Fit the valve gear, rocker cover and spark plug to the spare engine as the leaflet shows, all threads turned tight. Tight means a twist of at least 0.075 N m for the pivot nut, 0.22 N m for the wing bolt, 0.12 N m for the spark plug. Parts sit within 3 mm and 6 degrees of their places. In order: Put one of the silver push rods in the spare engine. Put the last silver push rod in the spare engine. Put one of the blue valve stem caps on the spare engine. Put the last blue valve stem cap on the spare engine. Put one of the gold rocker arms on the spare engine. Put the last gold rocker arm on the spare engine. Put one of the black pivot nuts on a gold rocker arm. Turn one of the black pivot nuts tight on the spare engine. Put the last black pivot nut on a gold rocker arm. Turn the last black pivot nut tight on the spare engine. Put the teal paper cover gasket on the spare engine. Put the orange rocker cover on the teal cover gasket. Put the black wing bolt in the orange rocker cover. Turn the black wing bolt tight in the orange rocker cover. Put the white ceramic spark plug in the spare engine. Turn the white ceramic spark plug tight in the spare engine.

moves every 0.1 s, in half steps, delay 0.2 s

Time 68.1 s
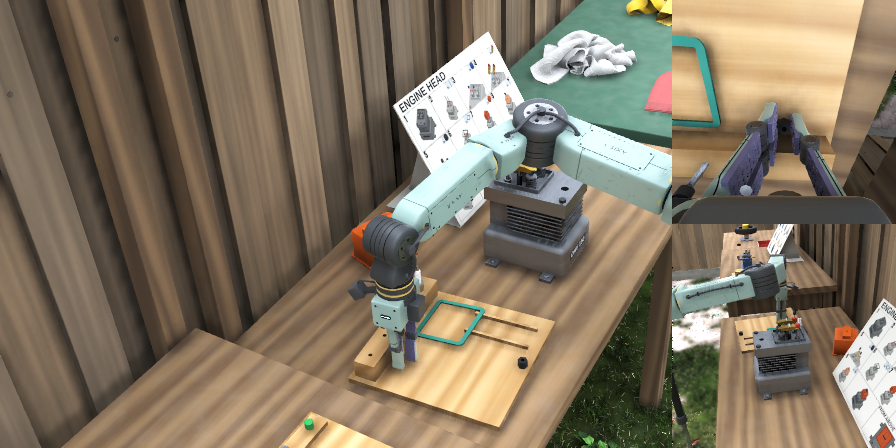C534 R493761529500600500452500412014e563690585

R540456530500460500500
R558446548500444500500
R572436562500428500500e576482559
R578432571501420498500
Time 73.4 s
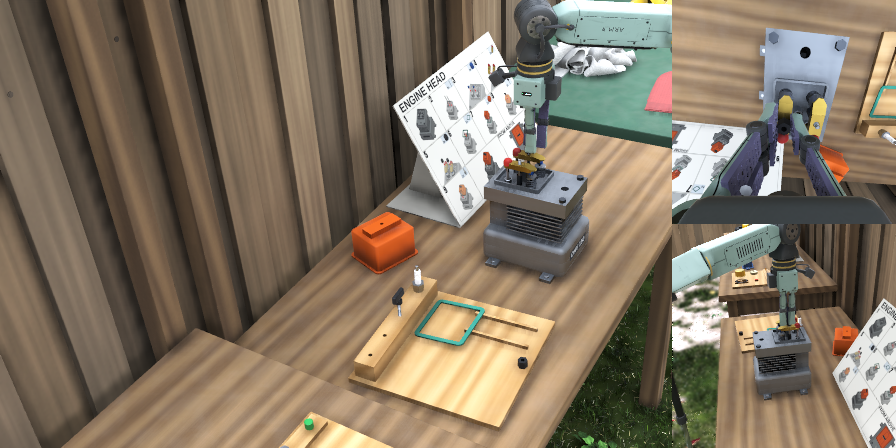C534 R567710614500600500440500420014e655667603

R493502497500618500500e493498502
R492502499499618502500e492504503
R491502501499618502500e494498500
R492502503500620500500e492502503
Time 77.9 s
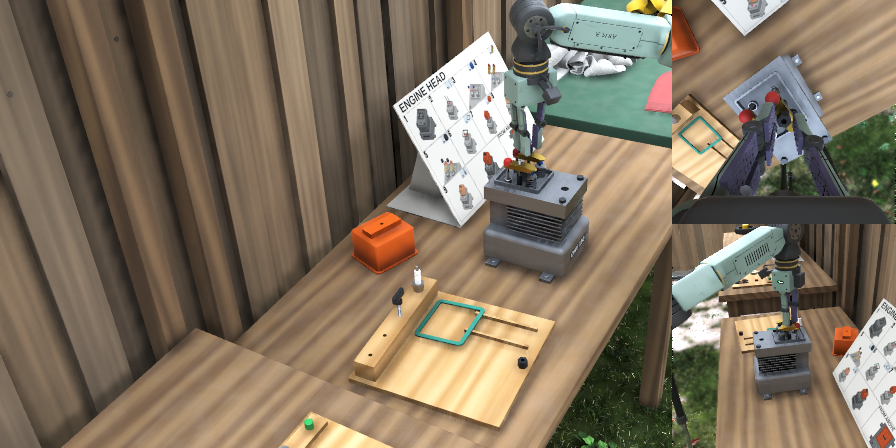C534 R565711614500600500590500543020e651676608

R500500500
R500498500500500500500
hold
R500500500
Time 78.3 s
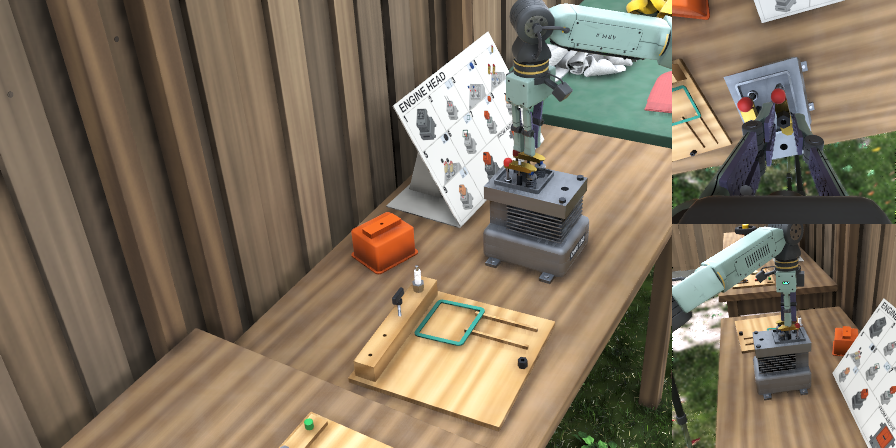C534 R565711614500600500576500565020e651677609

R500500500500500500480
hold
hold
hold
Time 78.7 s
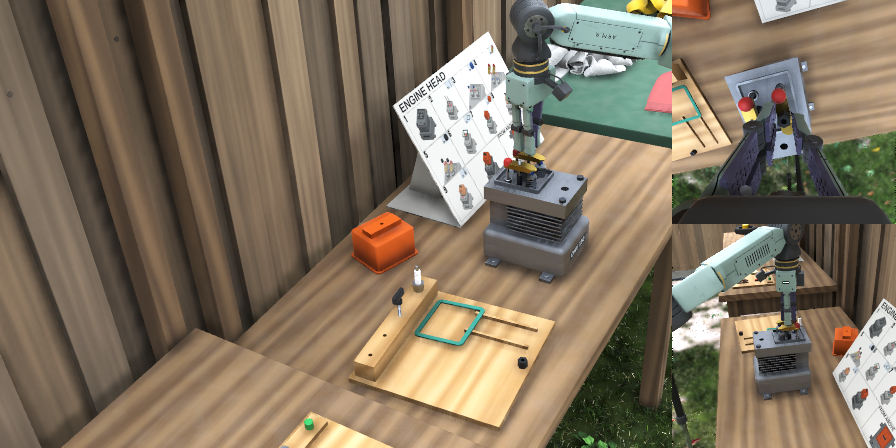C534 R565710614500600500576500565016e651677609

hold
hold
R500500500500514500500e504490495
R500500500500538500500
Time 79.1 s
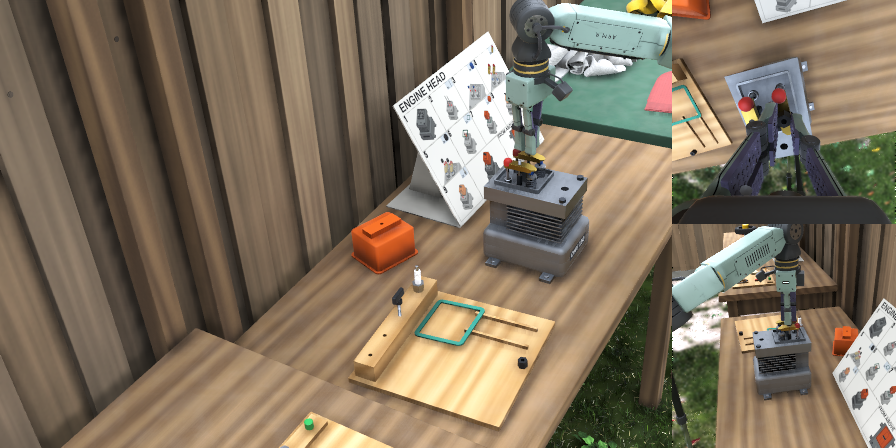C534 R565710614500600500576500565014e651677609

R498500499500570500500
R498500499500596500500
R498500499500614500500
R498500499500620500500e505466482
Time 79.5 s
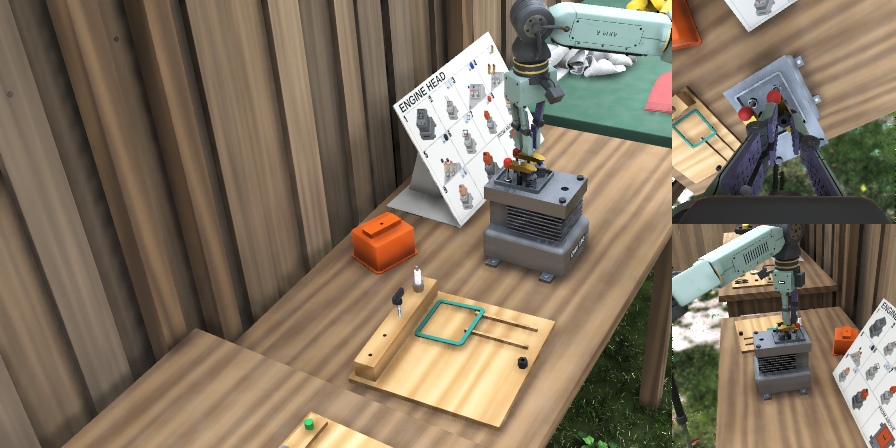C534 R565710614500600500594500535014e652674607

R498500499500622500500e502476488
R498500499500618500500e498496499
R497500501500620500500e498498499
R497500501500622500500e497502501
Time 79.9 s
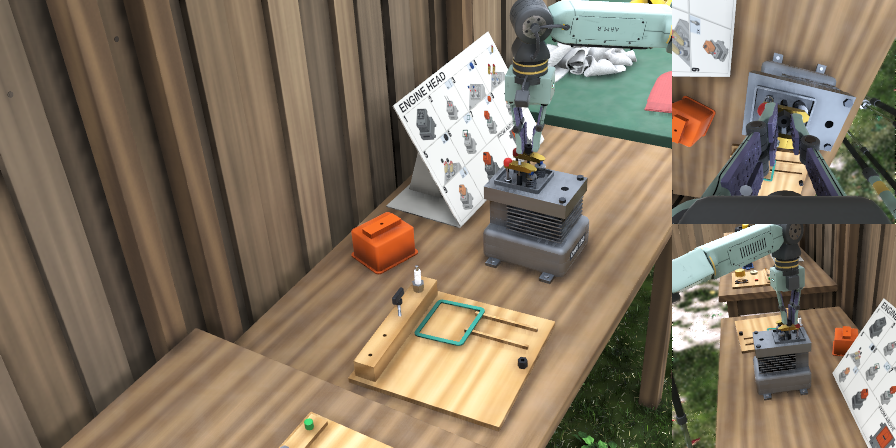C534 R565710614500600500588500452014e653667604

R499500502500620500500e497502501
R499500502500622500500e498498499
R499500502500620500500e499502502
R499500502500620500500e499504504
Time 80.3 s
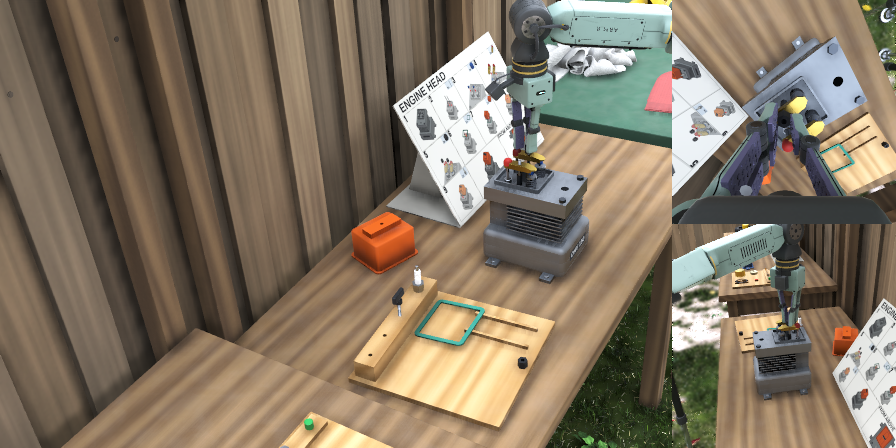C534 R565710615500600500520500402014e653667604

R499500502500622500500e499504502
R499500502500622500500e499504502
R501500503500622500500e503498499
R501500503499622502500e502502501
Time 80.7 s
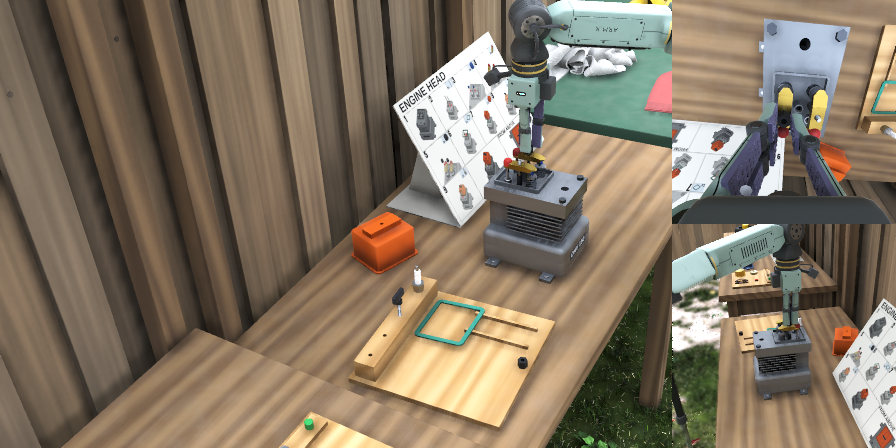C534 R565710615500600500440500420014e653667604

R502500501500622500500e503498497
R502500501500622500500e502502501
R502500501500620500500e502502501
R502500501500622500500e503498499
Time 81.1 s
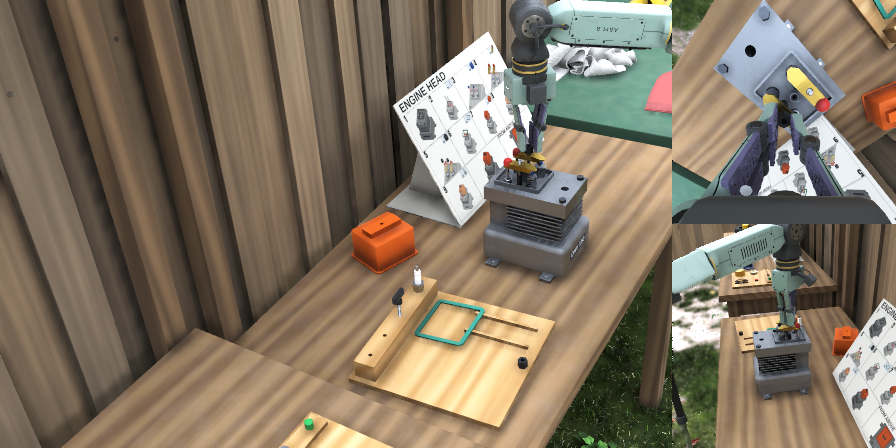C534 R565711615500600500400500495014e653668604

R502500501500622500500e502502501
R501500498500622500500e502492494
R501500498500608500500
R500500500500588500500
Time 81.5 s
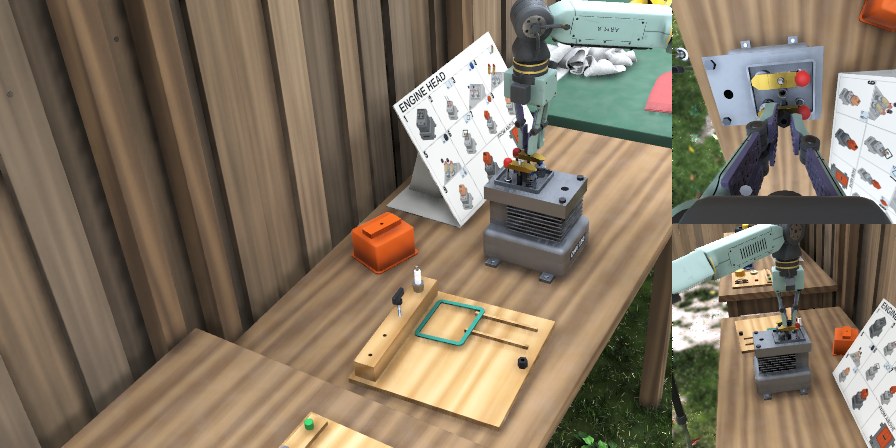C534 R565711615500600500431500572014e653668604

R500500500500558500500
R500500500500528500500
hold
hold
